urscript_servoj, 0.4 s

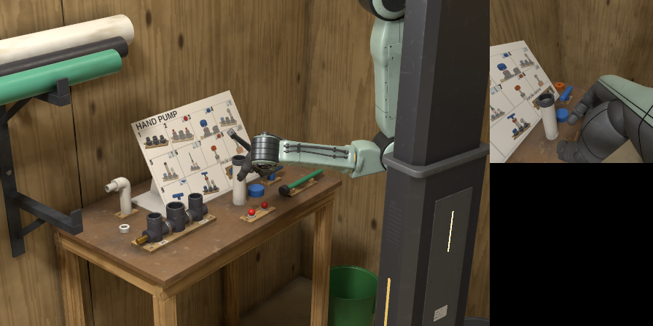R joints -65 -13 114 -58 -105 135, 396 174 940, 63 10 -77, 29 -95 11, 17, tips 20 29 148, 21 78 149, 8 52 89, -13 49 79. Torso joints 756. Base. Camera -1163 1301 1801, 75 -53 -40, -58 -81 0
servoj([-1.1325, -0.2225, 1.9813, -1.0117, -1.8325, 2.3606])
rq_move(217)
set_thumb([0.020, 0.029, 0.148])
set_index([0.021, 0.078, 0.149])
set_middle([0.008, 0.052, 0.089])
set_ring([-0.013, 0.049, 0.079])
set_torso([0.756])
set_base([0.000, 0.000, 0.0000])

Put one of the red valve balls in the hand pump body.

servoj([-1.1035, -0.1921, 1.8081, -0.8517, -1.8961, 2.6453])
rq_move(237)
set_thumb([0.020, 0.027, 0.149])
set_index([0.020, 0.084, 0.150])
set_ring([-0.013, 0.049, 0.080])
set_base([0.000, 0.000, 0.0001])
